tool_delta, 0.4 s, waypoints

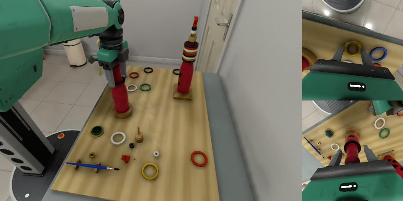R -118 345 488, 1 100 0, 38 0 92, 71. L -176 512 662, -1 100 0, 7 0 100, 54. Base. Camera 542, 0 69 73, 100 -1 0

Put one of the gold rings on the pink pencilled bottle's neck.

R496485345500500500500 L506475339500499485490 B500500500
